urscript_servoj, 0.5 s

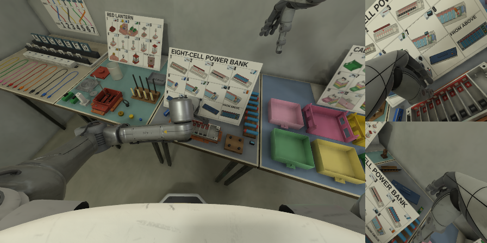R joints 69 72 -36 99 -107 89 -141, 630 -295 371, 0 0 -100, 100 0 0, 104, tips 9 -10 133, 25 112 135, 7 113 135, -11 113 131. L joints 43 23 -69 121 8 -91 70, 534 -47 67, 12 -3 -99, -95 30 -12, 9, tips 16 -38 134, 26 -63 136, 7 -63 135, -11 -43 71. Torso joints 695. Base. Camera 128 -1 602, 57 1 -82, 1 -100 0
servoj([1.2062, 1.2617, -0.6201, 1.7348, -1.8673, 1.5460, -2.4687]) # right
rq_move(0) # right
set_thumb([0.009, -0.010, 0.133]) # right
set_index([0.025, 0.112, 0.135]) # right
set_middle([0.007, 0.113, 0.135]) # right
set_ring([-0.011, 0.113, 0.131]) # right
servoj([0.7558, 0.4027, -1.1967, 2.1059, 0.1315, -1.5893, 1.2212]) # left
rq_move(233) # left
set_thumb([0.016, -0.038, 0.134]) # left
set_index([0.026, -0.063, 0.136]) # left
set_middle([0.007, -0.063, 0.135]) # left
set_ring([-0.011, -0.043, 0.071]) # left
set_torso([0.695])
set_base([0.000, 0.000, 0.0000])

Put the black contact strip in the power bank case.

servoj([0.7669, 0.4009, -1.1837, 2.1224, 0.1467, -1.6139, 1.2168]) # left
rq_move(232) # left
set_thumb([0.017, -0.038, 0.134]) # left
set_base([0.000, 0.000, -0.0003])
